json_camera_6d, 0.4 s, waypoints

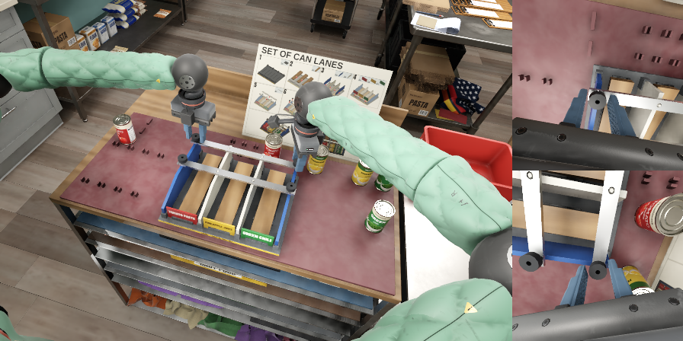R 118 -24 890, -7 66 75, -11 -75 65, 33. L -176 -101 929, -7 66 75, 94 29 -17, 33. Camera 756, 7 -66 -75
{"right": {"position": [0.118, -0.024, 0.890], "rotation": [-0.991, 0.036, -0.128, -0.112, -0.752, 0.650], "gripper": 0.033}, "left": {"position": [-0.176, -0.101, 0.929], "rotation": [0.329, -0.693, 0.641, 0.941, 0.294, -0.165], "gripper": 0.033}}

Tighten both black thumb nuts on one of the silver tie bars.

{"right": {"position": [0.118, -0.024, 0.890], "rotation": [-0.547, 0.602, -0.582, -0.834, -0.450, 0.318], "gripper": 0.033}, "left": {"position": [-0.177, -0.101, 0.928], "rotation": [-0.511, -0.668, 0.540, 0.857, -0.348, 0.380], "gripper": 0.033}}
